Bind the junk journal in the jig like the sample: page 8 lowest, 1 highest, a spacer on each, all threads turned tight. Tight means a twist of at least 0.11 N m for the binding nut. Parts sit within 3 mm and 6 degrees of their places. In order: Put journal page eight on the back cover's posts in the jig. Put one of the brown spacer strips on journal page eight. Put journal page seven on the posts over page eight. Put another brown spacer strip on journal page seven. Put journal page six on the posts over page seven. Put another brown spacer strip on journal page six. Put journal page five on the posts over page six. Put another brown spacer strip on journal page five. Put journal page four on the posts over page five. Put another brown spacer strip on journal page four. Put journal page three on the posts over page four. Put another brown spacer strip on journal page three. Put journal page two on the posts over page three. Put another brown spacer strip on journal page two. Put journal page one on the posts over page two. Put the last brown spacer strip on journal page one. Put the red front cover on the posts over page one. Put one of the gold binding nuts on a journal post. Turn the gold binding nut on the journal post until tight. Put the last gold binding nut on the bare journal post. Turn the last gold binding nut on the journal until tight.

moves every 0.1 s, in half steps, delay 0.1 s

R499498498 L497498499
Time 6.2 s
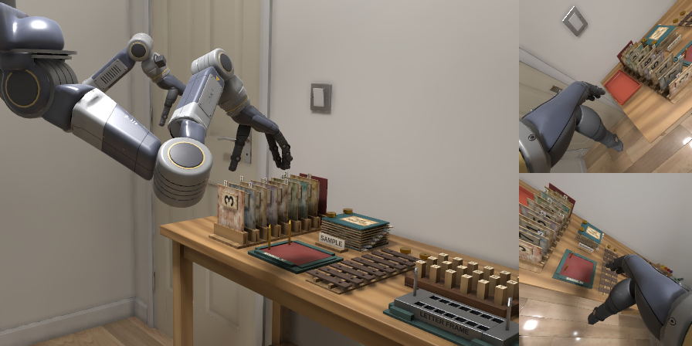C510 R499547561500600500590500544096t515488623i521606624m504606625r487607622l472604602e468539483 L444533659500600500410500456096t515512623i521394624m504394625r487393622l472396602e361529667

hold
Ri501500500r500489501l500498501
R497500499i502500500m501500500r500458494l502476507
Rm502500500r502437467l506446496
Rm502500500r503451448l507440467
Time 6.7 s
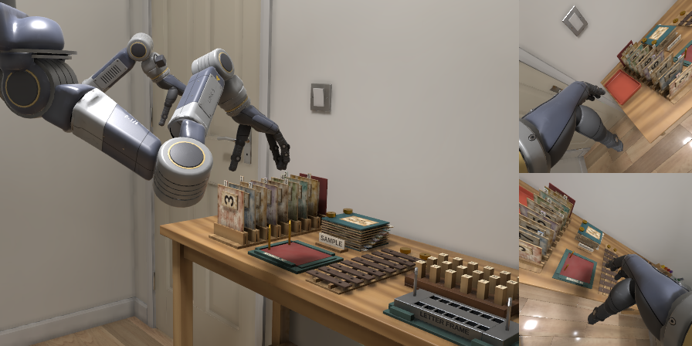C510 R499547561500600500590500544096t515488623i523605624m505606625r487574619l473587608e468539483 L444533659500600500410500456096t515512623i521394624m504394625r487393622l472396602e361529667

Ri501500500l505464455
Rl501491466
Rl500501485
Rt500501500i500499500m500499500r500501495
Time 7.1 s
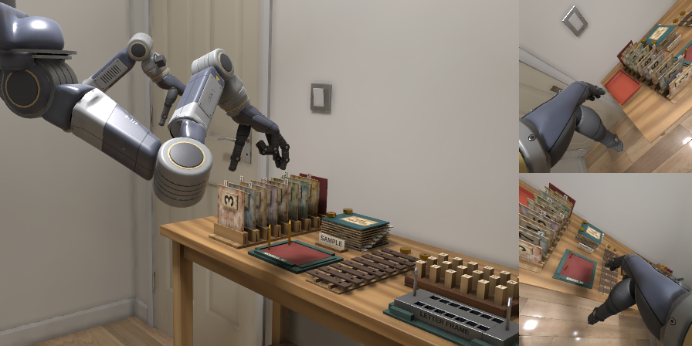C510 R499547561500600500590500544096t515488623i524605624m506606625r490539571l479538563e468539483 L444533659500600500410500456096t515512623i521394624m504394625r487393622l472396602e361529667

R492496497t500509501i500488501m500491500 L493498494
R482494494t500511501i500485501m500488500 L485498489500502500500
R461488490500498500500t500514501i500487500m500488500 L461496480499506503500
R431480486500496500500t500512500i500489500m500488500 L433494465497510503500e453494502
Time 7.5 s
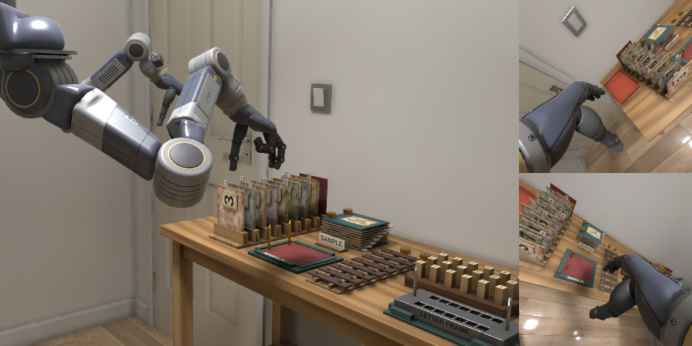C510 R495546560500600500589500545078t515500624i524590625m506594625r490540566l479539560e467539483 L440533657499600499410499457096t515512623i521394624m504394625r487393622l472396602e359530667

R412474481500496500500t500512500i500488500m500488500e505482487 L416494455496514506500e422470507
R403472480500496500500t500513500i500488500m500488500e515452474 L406494453496514506500e412464502
R402472479500496500500t500512500i500488500m500488500e521428472 L405492451496514506500e411468494
R403474480501496502500t500510500i500493500m500488500e523416477 L406492448494514507500e407468485
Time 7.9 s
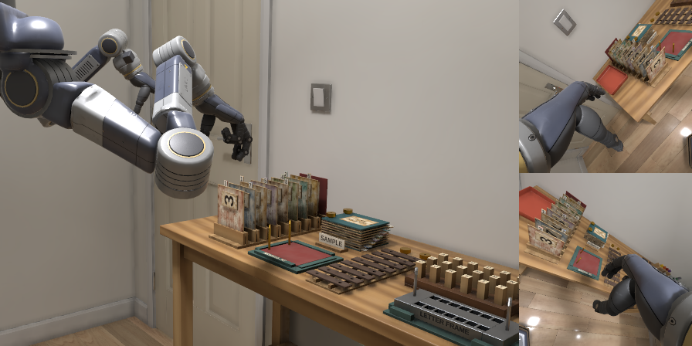C510 R478541557501600500588499547050t515514625i524577625m506581625r490540566l479539560e469534480 L423532648496600498406495466096t515512623i521394624m504394625r487393622l472396602e345525667

R407474481499496503500t500509500i500495500m500493500e520408485 L409494449494514507500e413476480
R409474480499496503500t500502500i500496500m500495500e518400492 L413494454494514507500e433496474
R428480485t500503500m500497500e511412495 L432496463496512506500
R457488490498498501500t500503499m500498499l500501499e505442502 L458498477498508505500
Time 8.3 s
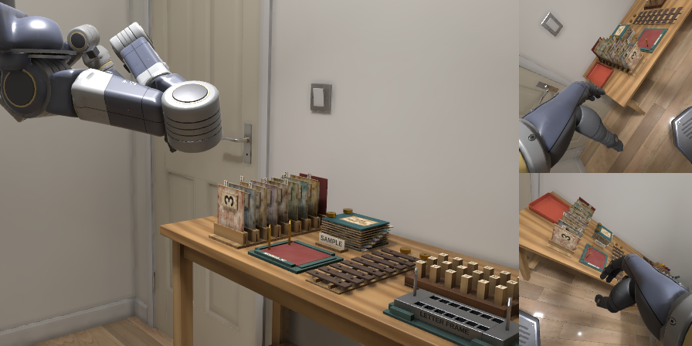C510 R457535552501600500587499550033t515522625i524569625m506570625r490540566l479539560e473510476 L403531637491599495403490477096t515512623i521394624m504394625r487393622l472396602e325522662

R479494496t501509498i500496499m500495498r500501498l501501498e503474503 L480498489
Rt500502500i500499500m500499500r500501500l501500500e501494502 Le500500500
Rt500504500i500498500m500498500r500500499l500500499
Rt499497501i500502500m500502501r500500501l500500501
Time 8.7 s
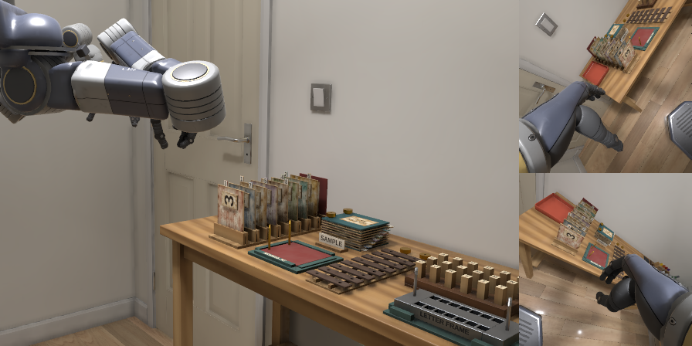C510 R454535552500600500586500550025t516527624i524567625m506567625r490541565l479539559e474507477 L400531636489599495403488478096t515512623i521394624m504394625r487393622l472396602e323522660

Ri500502500
Rr500500501
R497498497 L497498497
R495498498 L496498495
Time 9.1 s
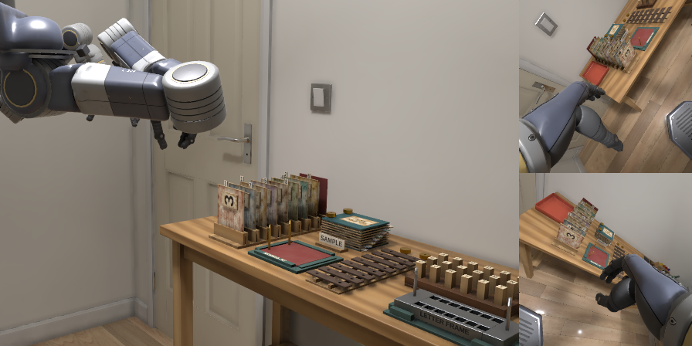C510 R454535552500600500586500550028t515525624i524569625m506569625r490540566l479539560e474507477 L400531636489599495403488478096t515512623i521394624m504394625r487393622l472396602e323522661

hold
hold
hold
B503498502
B513494507
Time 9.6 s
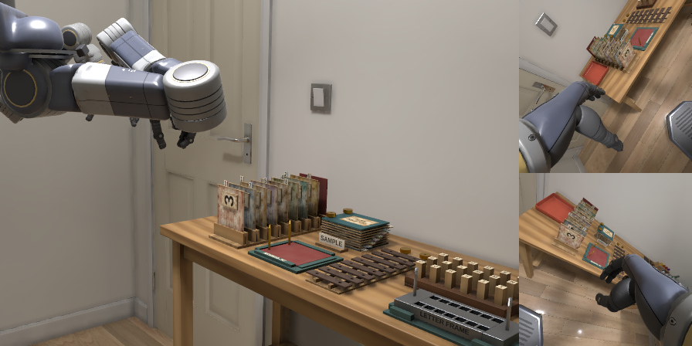C510 R454535552500600500586500550029t515525624i524569625m506569625r490540566l479539560e474506478 L400530636489599495403488478096t515512623i521394624m504394625r487393622l472396602e323522661

R501500497 B525489513
R510502498501500502500 B536484518
R513504499 B544479522
B550477525
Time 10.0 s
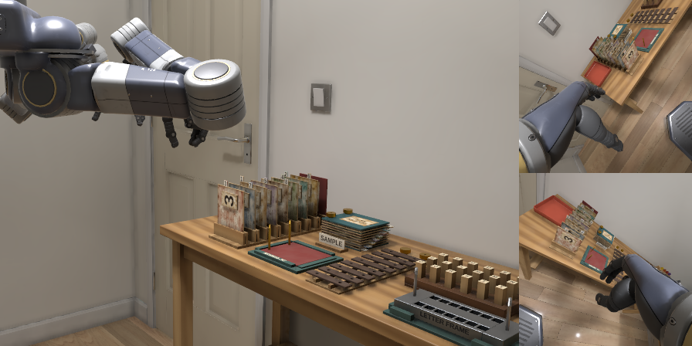C510 R462534555501600500585500553029t515525624i524569625m506569625r490540566l479539560e487507482 L406530637490599494404489475096t515512623i521394624m504394625r487393622l472396602e330522660

B551477527
B549478526
B545480524
B538483520
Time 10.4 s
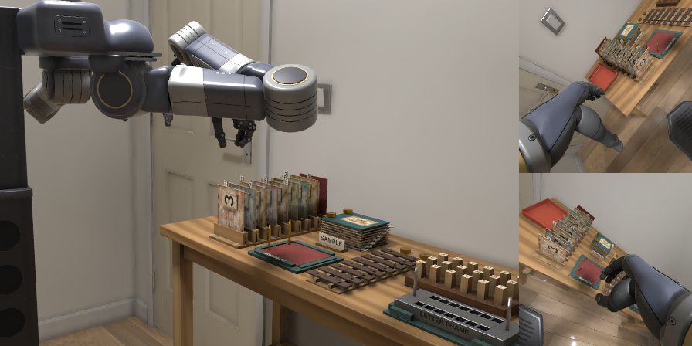C510 R487535564499600500580501560029t515525624i524569625m506569625r490540566l479539560e515507493 L424531642489599494406488467096t515512623i521394624m504394625r487393622l472396602e345522658

B527487514
B515492508
hold
L490498496499500498500
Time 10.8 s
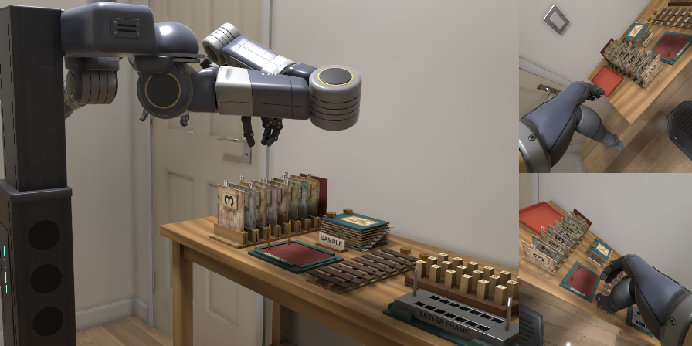C510 R501535571499600500577501564029t515525624i524569625m506569625r490540566l479539560e532506501 L434531645490599493408488463096t515512623i521394624m504394625r487393622l472396602e353522657

L493498499
hold
R507502501
hold
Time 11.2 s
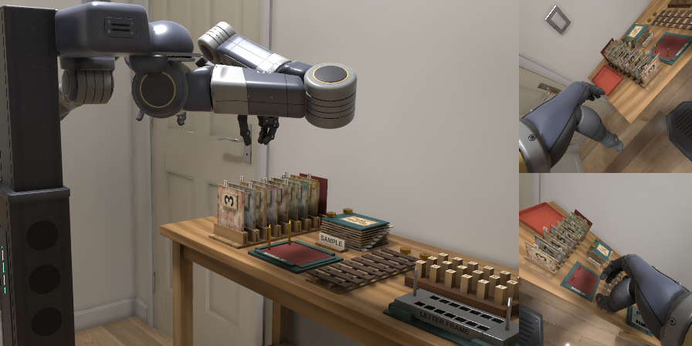C510 R498534570500600500577500564029t515525624i524569625m506569625r490540566l479539560e531507501 L432530644491599493408489463096t515512623i521394624m504394625r487393622l472396602e353522657

hold
hold
hold
hold
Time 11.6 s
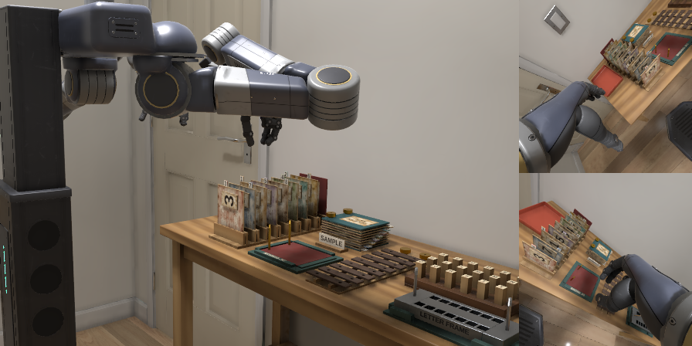C510 R499534570500600500577500564029t515525624i524569625m506569625r490540566l479539560e532507501 L433530645490599493408488463096t515512623i521394624m504394625r487393622l472396602e353522657

R499502498 L499502498
R501514497e500516500 L501514497e501514502
R499530498e500532500 L499530498e501530502
R499542498e500544500 L499540498e501542502
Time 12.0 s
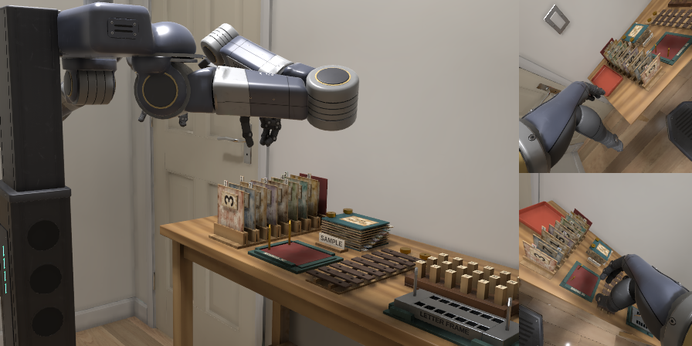C510 R499537570500600500577500564029t515525624i524569625m506569625r490540566l479539560e532510501 L433533645490599493408488463096t515512623i521394624m504394625r487393622l472396602e353526657

R499542498e500544500 L499542498e503544501
R499538498e500540500 L499538498e503538501
R499524498e500526500 L497524499e501526502
hold
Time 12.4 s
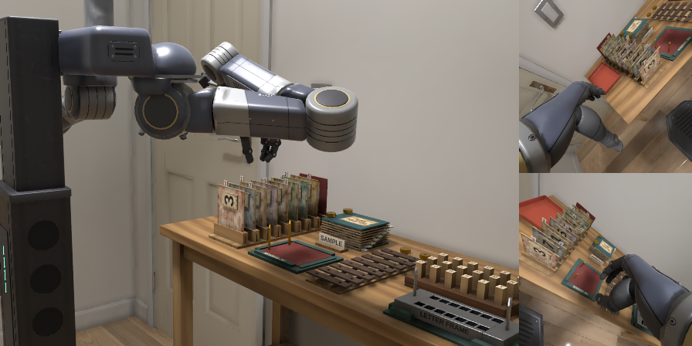C510 R500545571500600500577500564029t515525624i524569625m506569625r490540566l479539560e532518500 L433541645490599493408488463096t515512623i521394624m504394625r487393622l472396602e353533657

hold
R497500497
hold
hold
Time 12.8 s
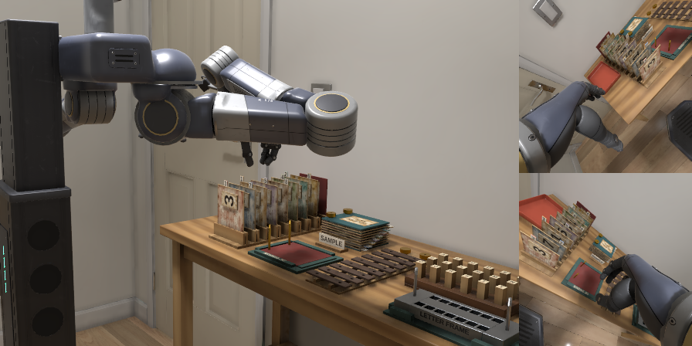C510 R499546571500600500577500564029t515525624i524569625m506569625r490540566l479539560e532519501 L433542645490599493408488463096t515512623i521394624m504394625r487393622l472396602e353534657

R501500508e501490502
R506500524e501476508
R513498555e502448525
R521500585e502438545
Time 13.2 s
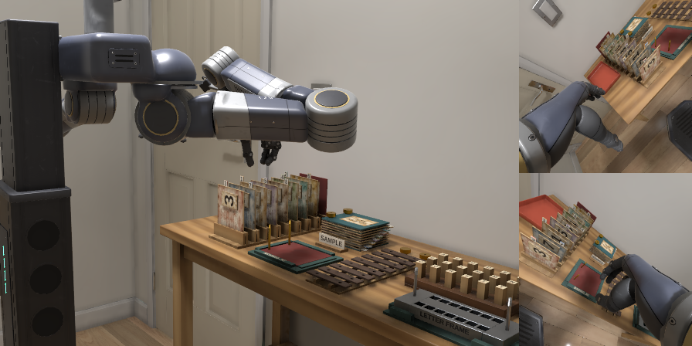C510 R500547575500600500577501564029t515525624i524569625m506569625r490540566l479539560e532512503 L433542645490599493408488463096t515512623i521394624m504394625r487393622l472396602e353534657

R524506603e501462569 L499500498
R527512610e500494582
R529520614e497508586
R526526613e494514583
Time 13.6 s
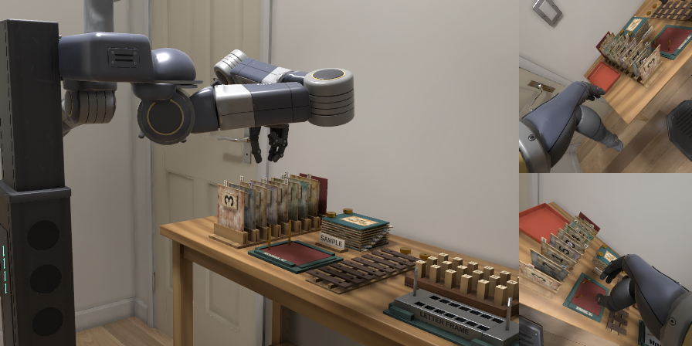C510 R505548595500600499577501564029t515525624i524569625m506569625r490540566l479539560e532508516 L433542645490599493408488463096t515512623i521394624m504394625r487393622l472396602e353534657

R526530613e488530585
R527530610e483534583
R524532598e481524569
R520532583e478516561
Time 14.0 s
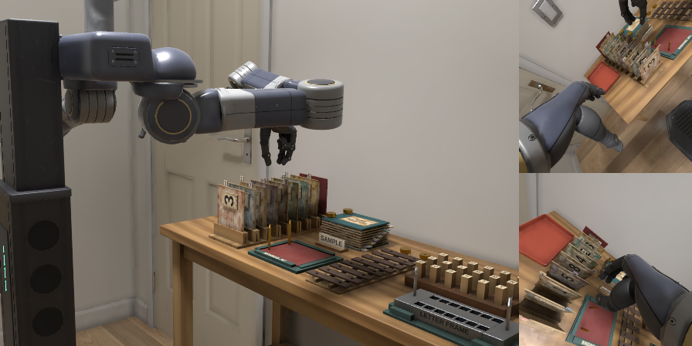C510 R512555623499600499577501564029t515525624i524569625m506569625r490540566l479539560e528513538 L433542645490599493408488463096t515512623i521394624m504394625r487393622l472396602e353534657

R511530552
R505524522
R503516503
R500510496
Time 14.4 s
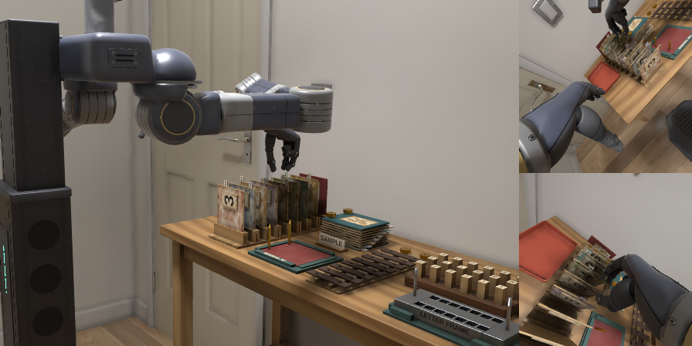C510 R515561633500600499577501564029t515525624i524569625m506569625r490540566l479539560e526515544 L433542645490599493408488463096t515512623i521394624m504394625r487393622l472396602e353534657

R498504496
hold
hold
hold
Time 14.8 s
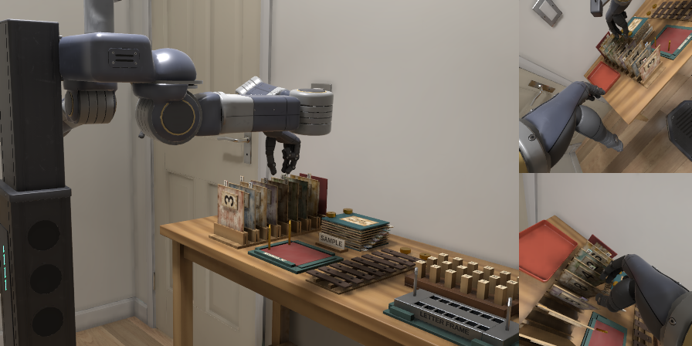C510 R515562633500600500577500564029t515525624i524569625m506569625r490540566l479539560e526516544 L433542645490599493408488463096t515512623i521394624m504394625r487393622l472396602e353534657

hold
hold
R500498496
R502498495
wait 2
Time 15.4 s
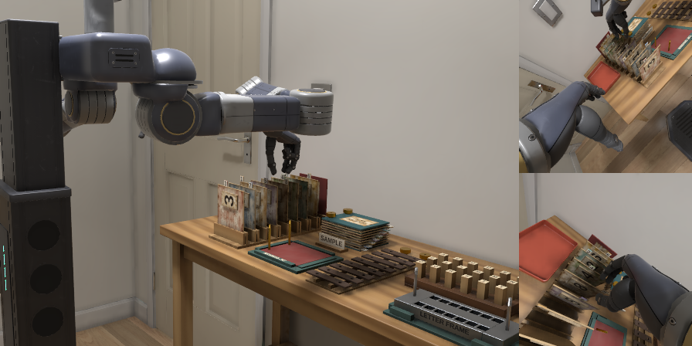C510 R515562633500600500577500564029t515525624i524569625m506569625r490540566l479539560e526516543 L433542645490599493408488463096t515512623i521394624m504394625r487393622l472396602e353534657

hold
R499508498t500505500i500496500m500495500
R499520498
R498536496t500505500i500495500m500495500
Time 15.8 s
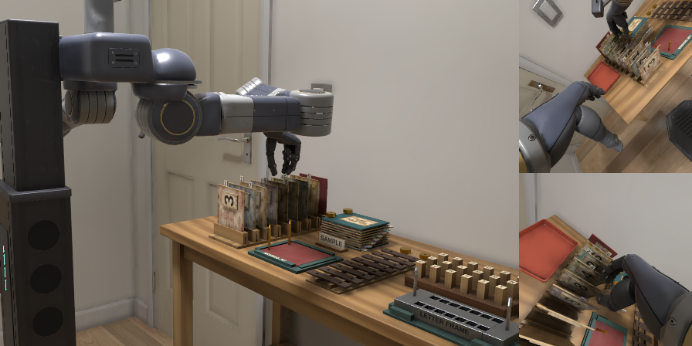C510 R515564633500600500577500564022t515529624i524566625m506565625r490540566l479539560e526518543 L433542645490599493408488463096t515512623i521394624m504394625r487393622l472396602e353534657

R498550496t500501500i500498500m500499500e501520497
R498542496t501506498i500497499m500497499r500500499l500500499e499520498
R500524496t500502500i500498500m500498500r499500500l500499500e499516498
R498510496t500505499i500498500m500497499r500500499l500500499e500504500
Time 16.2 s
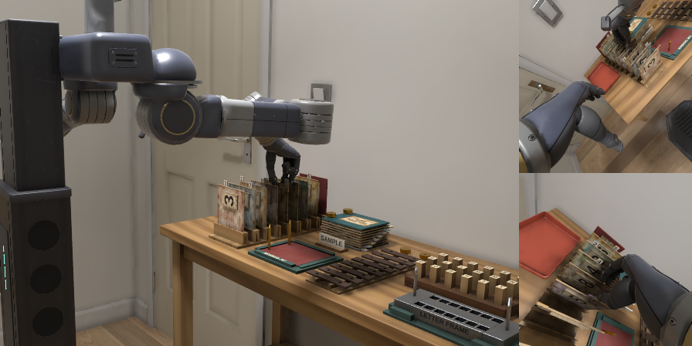C510 R515572633500600500577500564015t515533623i524562625m506562625r490540566l479539559e526521543 L433542645490599493408488463096t515512623i521394624m504394625r487393622l472396602e353534657

Rt501511497i499495499m500495498r500500497l500500498
Rt500501500i500499500m500499500r501500500l501500500
Rt500503499i500498499m500498499r500500499l500500499
Rt499496502i501499501m500499501r500500502l500500501
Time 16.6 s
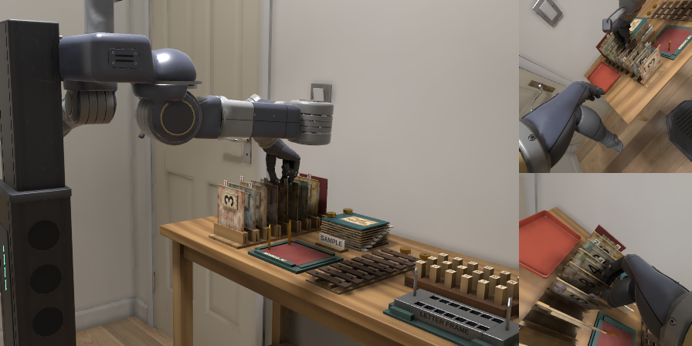C510 R515573633500600500577500564006t516538623i523559625m506559624r491540565l479539558e526522543 L433542645490599493408488463096t515512623i521394624m504394625r487393622l472396602e353534657

Rt499499502i500498501m500498501l500500501
Rt499500502i500497501m500497502
Rt500503501i500495500m500501501
Rt500505500i500500499m500502500
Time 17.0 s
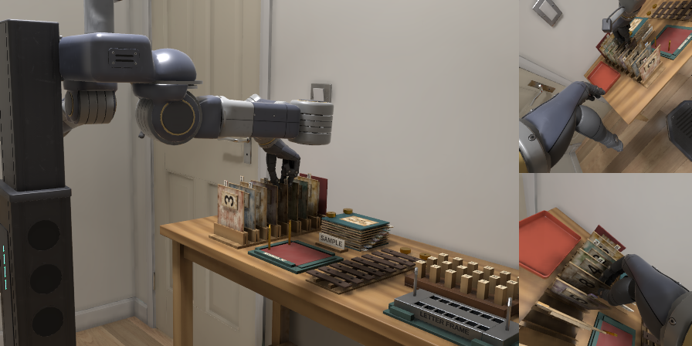C510 R515573633500600500577500564006t515537625i524558626m506558626r490540566l479539559e526522543 L433542645490599493408488463096t515512623i521394624m504394625r487393622l472396602e353534657

Rt500503499i499497499m500497499
Rt501513495i498491497m500491497r500500498l500500499
Rt503523489i497485495m499486494r500500497l501500497
Rt504528486i497483493m499484492
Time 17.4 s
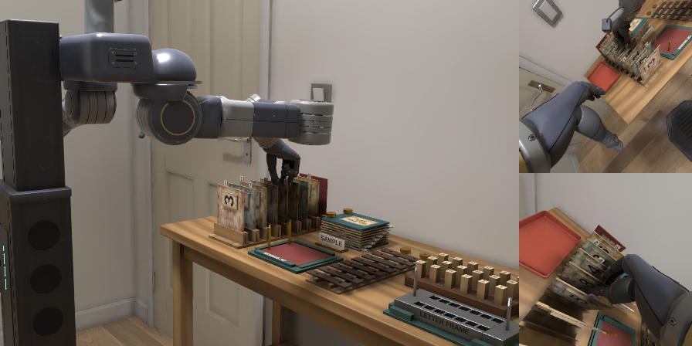C510 R515573633500600500577500564000t515542624i524557626m506557626r490540565l479539559e526522543 L433542645490599493408488463096t515512623i521394624m504394625r487393622l472396602e353534657

Rt504525488r500500497l501500497
Ri496483493m499485492r500500497
Rt503524488l500500498
Rr500500497l500500498
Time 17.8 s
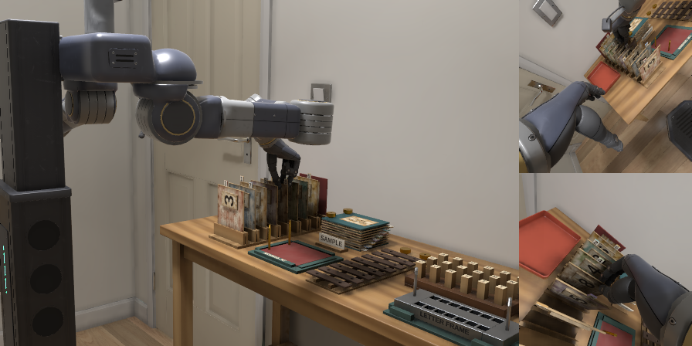C510 R515573633500600500577500564000t515544623i524556626m506556625r491540561l479539555e526522543 L433542645490599493408488463096t515512623i521394624m504394625r487393622l472396602e353534657

Rr500497502l500500498
Ri497483492
hold
Rr500497503
Ri495487495
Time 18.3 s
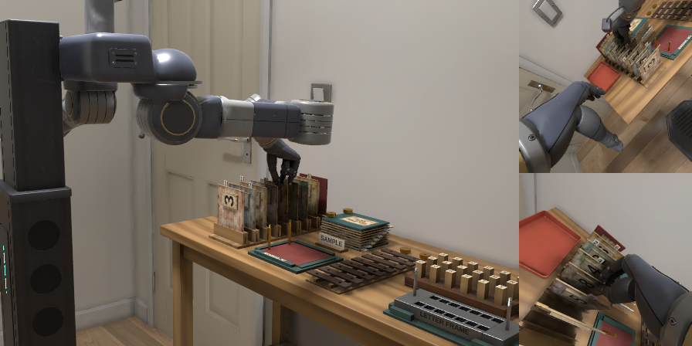C510 R515573633500600500577500563000t516544623i526555626m506556625r491537563l479539553e526522543 L433542645490599493408488463096t515512623i521394624m504394625r487393622l472396602e353534657

Rr500498503
hold
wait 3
R498496496
R498486496
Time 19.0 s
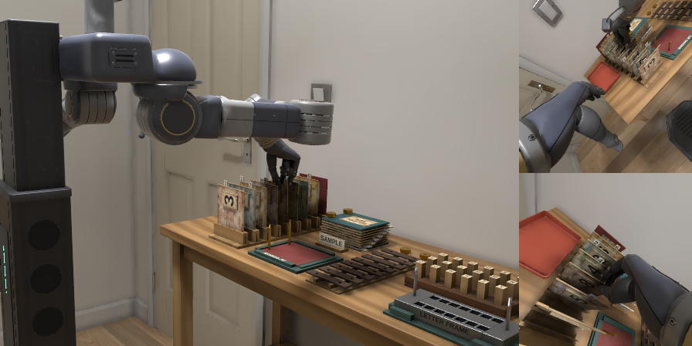C510 R515573633500600500577500564000t515544623i524556626m506556626r491534566l479539553e526522543 L433542645490599493408488463096t515512623i521394624m504394625r487393622l472396602e353534657

R499464498
R498436496
R501424491e501462497
R509424485e504462490
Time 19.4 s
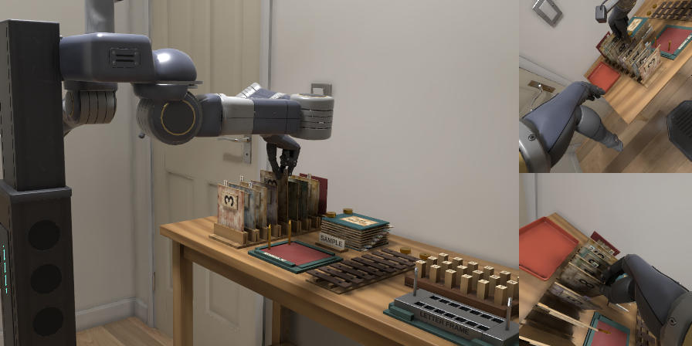C510 R515564633500600500577500564000t515544623i524556626m506556625r491534566l479539553e526519543 L433542645490599493408488463096t515512623i521394624m504394625r487393622l472396602e353534657

R531436465e513470464
R549456442e521480437
R564476421e525496411
R570490409501502502500e522508404
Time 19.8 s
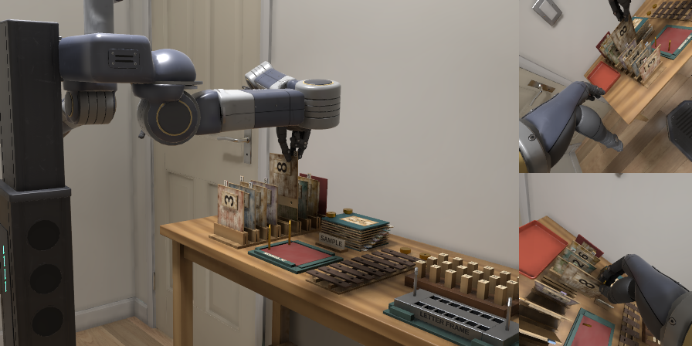C510 R525552621500600500577500564000t515544623i524556626m506556625r491534566l479539553e530512530 L433542645490599493408488463096t515512623i521394624m504394625r487393622l472396602e353534658

R574498408501510513500e516520400
R574498408503518523500e508524405
R572500404503526533500e502528408
R566500400503532542500e495528415
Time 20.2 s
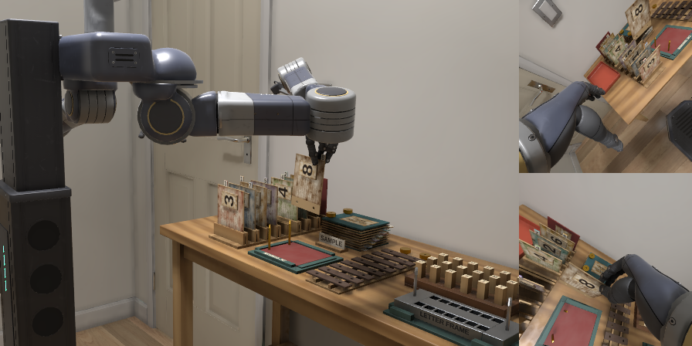C510 R541551601484599503584512553000t515544623i524556626m506556625r491534566l479539553e532517508 L433542645490599493408488463096t515512623i521394624m504394625r487393622l472396602e353534657

R546502403504536546500e490526426
R521502411504536546500
R495502431504536546500
R477502451504536546500
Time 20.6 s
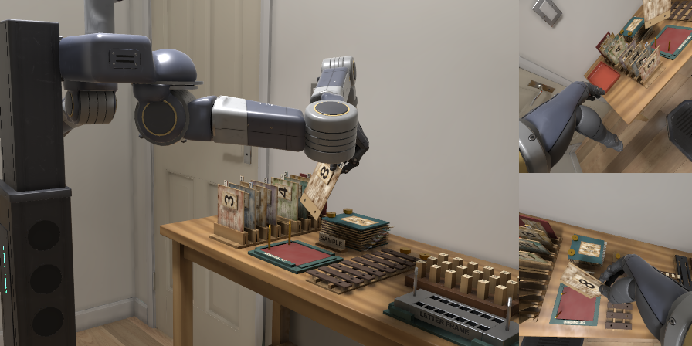C510 R546552584456589513587538533000t515544623i524556626m506556625r491534566l479539553e531521496 L433542645490599493408488463096t515512623i521394624m504394625r487393622l472396602e353534657

R469504463502536545500
R466504465502536547500
R465504463504536546500e483528466
R465504463504536546500
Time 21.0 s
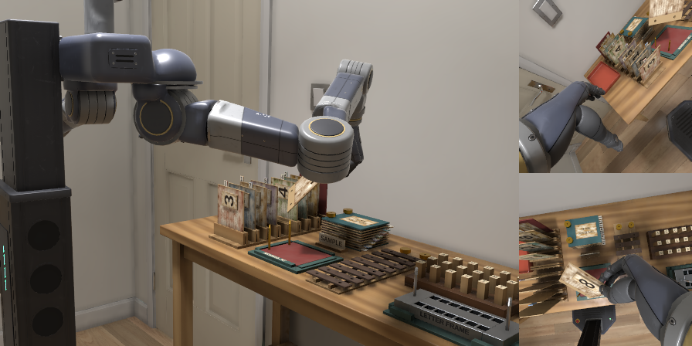C510 R537552575432565534572569509000t515544623i524556626m506556625r491534566l479539553e527530486 L433542645490599493408488463096t515512623i521394624m504394625r487393622l472396602e353534657

R463510464504536546500
R464518465504536546500
R470532469504536546500
R477546477504536546500
